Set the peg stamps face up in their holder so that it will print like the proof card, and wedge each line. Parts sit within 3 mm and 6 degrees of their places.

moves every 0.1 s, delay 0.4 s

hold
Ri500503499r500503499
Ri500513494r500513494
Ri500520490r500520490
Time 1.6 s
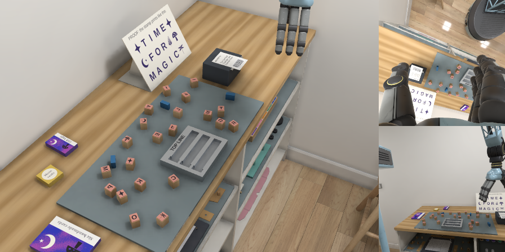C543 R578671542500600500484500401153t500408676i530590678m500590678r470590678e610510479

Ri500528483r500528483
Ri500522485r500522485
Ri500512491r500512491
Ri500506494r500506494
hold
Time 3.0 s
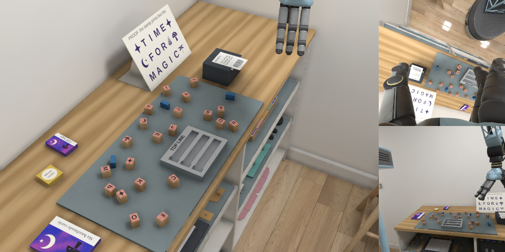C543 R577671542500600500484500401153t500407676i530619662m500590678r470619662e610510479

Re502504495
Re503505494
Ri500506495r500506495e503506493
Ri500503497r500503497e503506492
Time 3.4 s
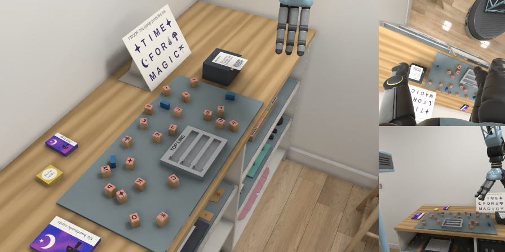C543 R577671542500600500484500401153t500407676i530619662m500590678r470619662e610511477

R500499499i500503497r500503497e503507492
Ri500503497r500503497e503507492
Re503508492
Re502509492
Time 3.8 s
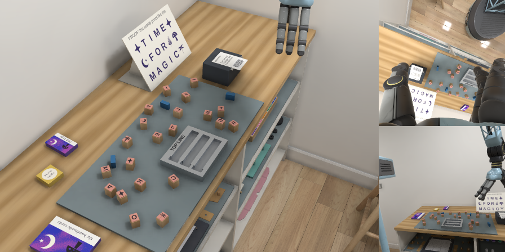C543 R578671542500600500484500401153t500407676i530621661m500590678r470621661e611513475

Re503509491
Re503510491
Re503510491
Re502510491
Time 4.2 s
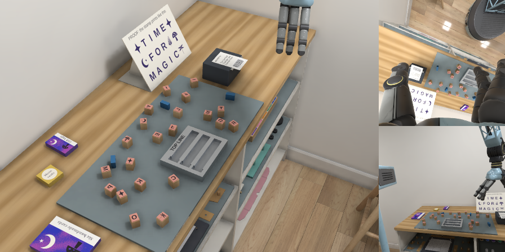C543 R578670542500600500484500401153t500407676i530624657m500590678r470624657e613516472

Re502510491
Re502510491
Re503511491
Re502511491
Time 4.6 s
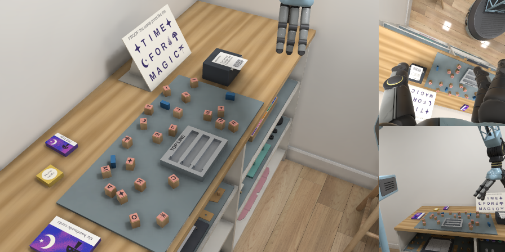C543 R578670542500600500484500401153t500407676i530624657m500590678r470624657e614520468

Re502511491
Re502511491
Re502512491
Re502512491
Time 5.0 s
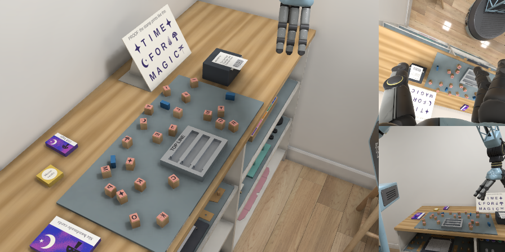C543 R578670542500600500484500401153t500407676i530624657m500590678r470624657e615524464

Re502512491
Re501512491
Re501513491
Re501513491
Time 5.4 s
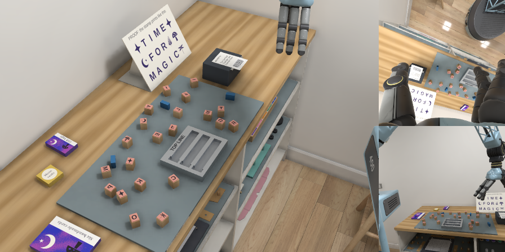C543 R577670542500600500484500401153t500407676i530624657m500590678r470624657e615528460

Re501513491
Re501514492
R500501499e501513493
Re501511494
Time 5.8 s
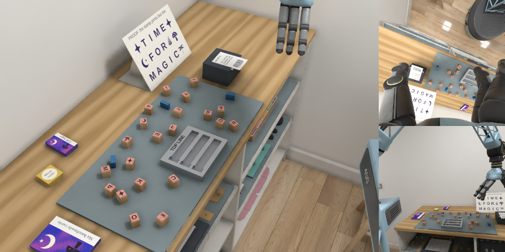C543 R578670542500600500484500401153t500407676i530624657m500590678r470624657e616533457

Re501509495
Re500507496
Re500506497
hold
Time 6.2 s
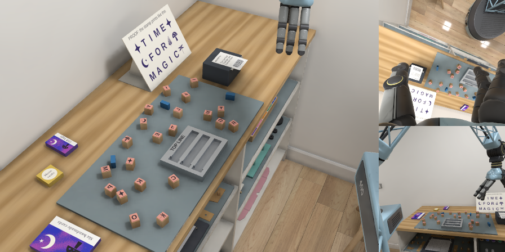C543 R577670542500600500484500401153t500407676i530624657m500590678r470624657e616538453

R500501500e500505498
Re500504499
hold
hold
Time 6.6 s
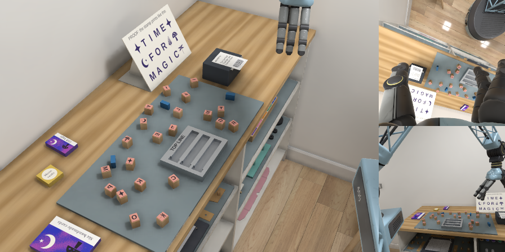C543 R577671542500600500484500401153t500407676i530624657m500590678r470624657e617541451

hold
hold
R494497497t500503500m500497500
R487492492500500499500t500507500m500493500
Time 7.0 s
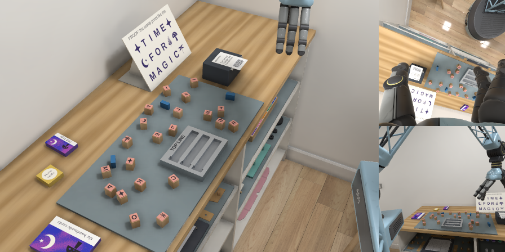C543 R577671542500600500484500401153t500407676i530624657m500590678r470624657e617542450

R474485484500501498500t500510500m500491500
R462479477500501497500t500511500m500490500
R451474471499501496500t500510499m500490499
R446472468499502495500t500508499m500489499
R443476467499502495500t500507499m500490499
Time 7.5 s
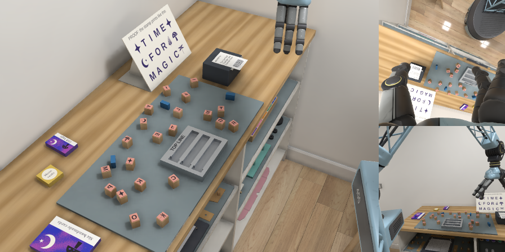C543 R574669540501600500484500401149t500412676i530624657m500585679r470624657e615541449

R442483466498502495500t500506500m500490500
R443491466498502496500t500506500m500489500
R443496467498502496500t500507500m500489500
R443499466499501496500t500508500m500488500
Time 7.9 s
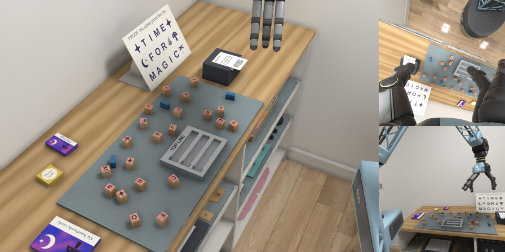C543 R555658528506600500481501402124t500424676i530625657m500571678r470624657e605536442

R442500466499501495500t500509500m500489500
R442501466499502495500t500509500m500488498
R443501467498502496500t500509500m500488493
R444500467498502496500t500509500m500488488e467513502
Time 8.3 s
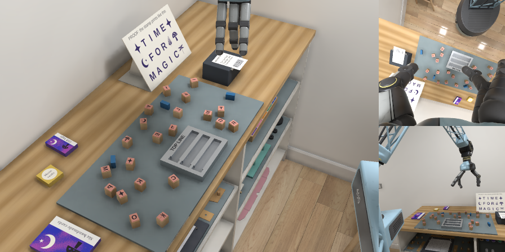C543 R532655515512599498479500402105t500431676i530625657m500559678r470625657e593534438

R444500466499502496500t500509500m500489485e466515502
R442500466499502496500t500509500m500490489
R442501466499501496500t500509497m500491494
R443501467498501496500t500510491m500497498
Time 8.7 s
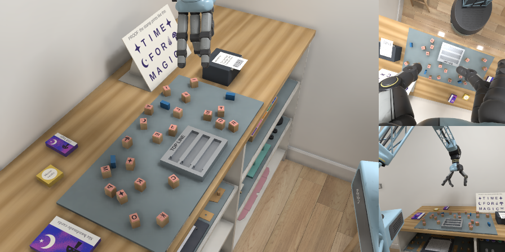C543 R509655501519598496476500403080t500440676i530625657m500543673r470625657e579537437

R443501467499502496500t500511487m500497500
R443501466499502496500t500511485m500498500
R443500466499502496500t500511489
R449500469498502496500t500509494
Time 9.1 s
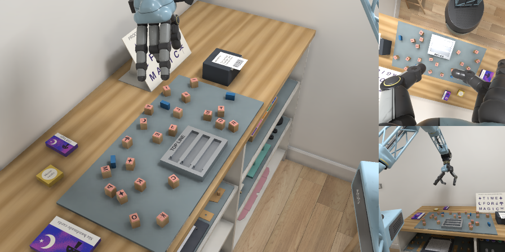C543 R486655487525597494474500403057t500451675i530625657m500531660r470624657e564544437

R456501474t500501503i500498502m500493497r500498502
R469501482499501498500t500494504i500501500m500499500r500501500
R481500489t500497500
R492500495t500502497m500503501
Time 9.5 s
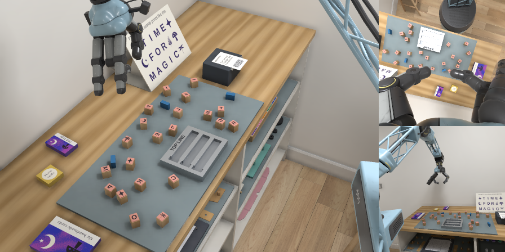C543 R463655473530595491471500404040t500465659i530625657m500528660r470625657e546554435

hold
R500500500
Rt500503500
Rt500503500
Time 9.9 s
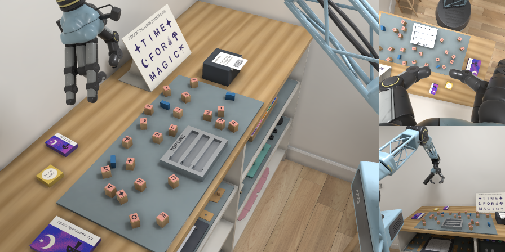C543 R451655466533594490470500405040t500464660i530625657m500527660r470625657e534563433

B504500496
B516500483
B533499466
R499502504 B546498453
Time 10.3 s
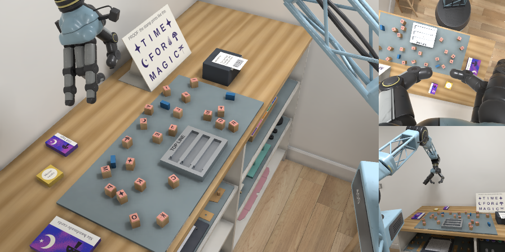C543 R451655466533594490470500405037t500468658i530624658m500528660r470624658e534563433

B552498447
B550498450
B540498458
B524499474
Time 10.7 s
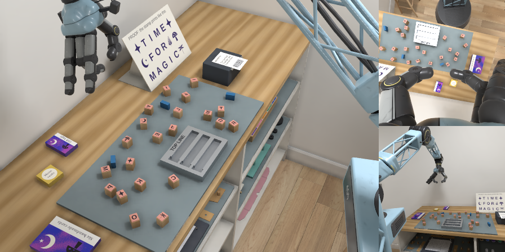C543 R450655478532594488464500407035t500469658i530624658m500528660r470624658e531563438

hold
R501497496
hold
hold
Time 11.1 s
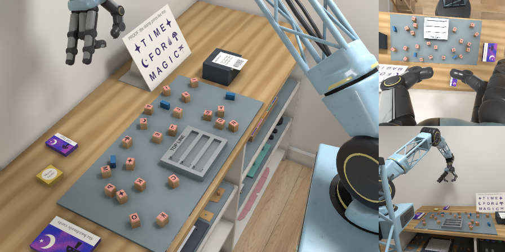C543 R448655505530594483452500412035t500469658i530624658m500528660r470624658e523563455

R500501501
hold
hold
hold
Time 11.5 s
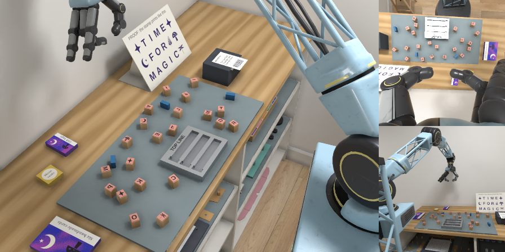C543 R448655506530594483452500412035t500469658i530624658m500528660r470624658e522563457

hold
hold
R501503498500504501500
R502509496500510501500
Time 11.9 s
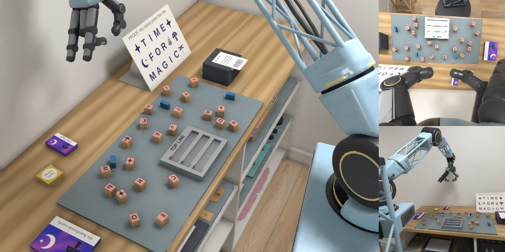C543 R448655506530594483452500412035t500469658i530624658m500528660r470624658e522563457

R503517493501520502500
R504525489502529503500
R505533485502537505500
R507539483503542505500
R507544482504545505500
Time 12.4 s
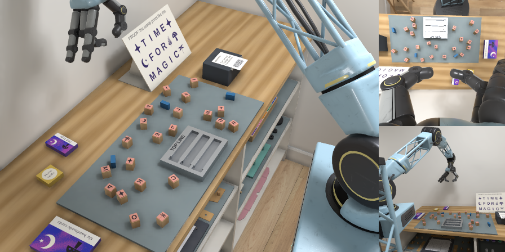C543 R448656505528594482447500415035t500469658i530624658m500528660r470624658e523562457

R506546481505545504500
R506546480505545503500
R506546480506545503500
R506547480506545502500
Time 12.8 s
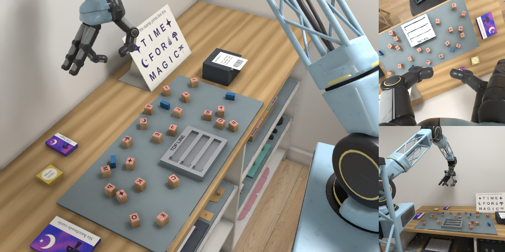C543 R450669500513596475414499450035t500470658i530624658m500528660r470624658e528558456

R506546480506545501500
R506547480506545499500
R505547480506544498500
R504545480506542498500
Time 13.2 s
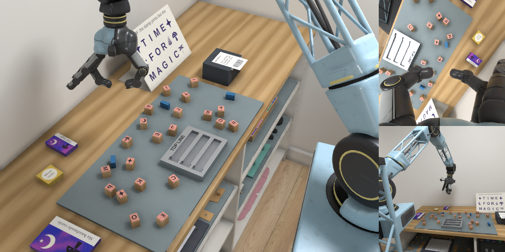C543 R452688492495598480401497510035t500470658i530624658m500528660r470624658e531552451

R504542481505540497500
R504540482504538496500
R503539483504537496500
R502537484504537495500
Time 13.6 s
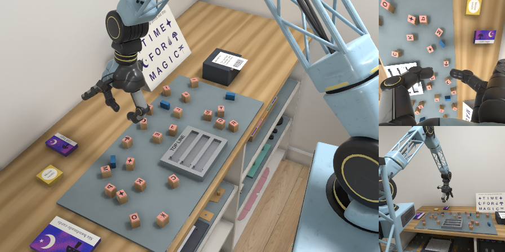C543 R454707485487599493426495567035t500470658i530624658m500528660r470624658e522551443

R502533485503536495500
R502527486502531495500
R502519490502521497500
R501511495501512498500
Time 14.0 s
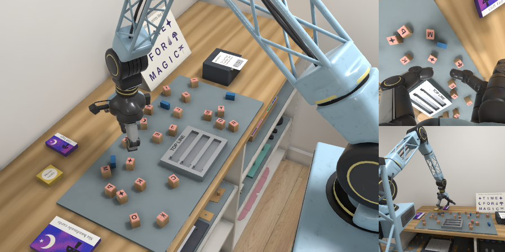C543 R456724478492600504471493596035t500470658i530624658m500528660r470624658e505557431

R501505498501505499500
hold
hold
R500499500500500500500
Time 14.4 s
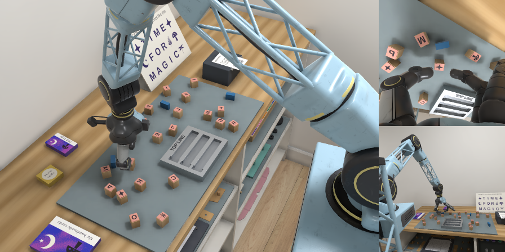C543 R457735473500600509513491599035t500470658i530624658m500528660r470624658e490566418

Rm500499500
R500504500t500504500m500496500
R501508500500499500500m500495500
R502511500t500505500m500495500
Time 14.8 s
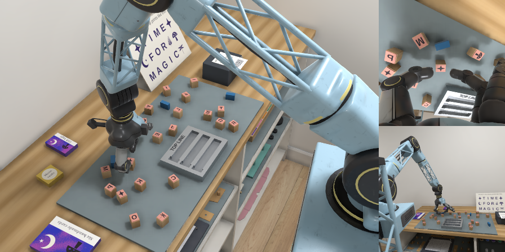C543 R457736473502600509518490598035t500470658i530624658m500528660r470624658e488568417

R501510500m500495500
Rt500503500m500495500
R500502500t500503500m500495500
Rt500504499m500495500
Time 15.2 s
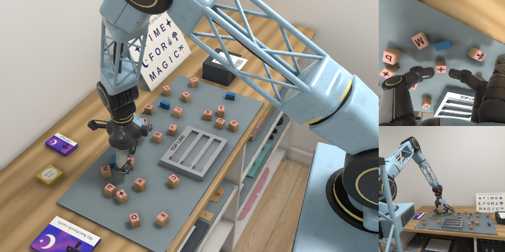C543 R457738473502600509517490598029t500472658i530624658m500524660r470624658e488569417

Rt500500499m500499500
Rt500501498i500499501m500497498r500498501
Ri500495504r500495504
Rt500503499i500493506m500496498r500494505
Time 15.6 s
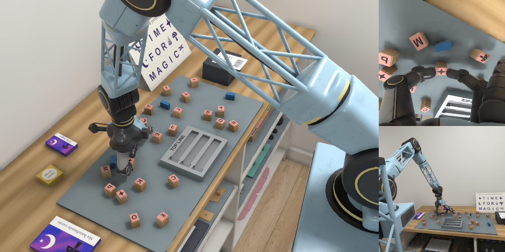C543 R458740473502600509517491598021t500475658i530624658m500519660r470624658e487570418

Ri500493506r500496503
R500498500500499500500i500493505r500499501
R501495500i500496503
R507488504500495500500m500496499r500501499
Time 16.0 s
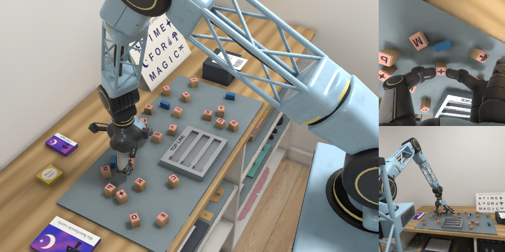C543 R458740473502600509517491598019t500476657i530621660m500518659r470617663e487570418

R516481509501489500500i500496503
R529476518501479500500
R539475525502470499500t500503499i500497502r500498501
R544480528502467499500m500496498r500497502
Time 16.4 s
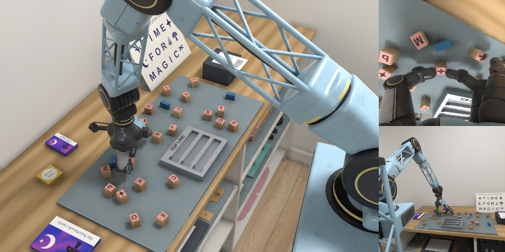C543 R458739473501600509516491598019t500476658i530614666m500518659r470614666e488570418

R542487526503469500500r500496503
R540492525502471500500i500499500r500496503
R538497523502472501500e539491535
R537500523502473501500i500498501r500500499e538495534
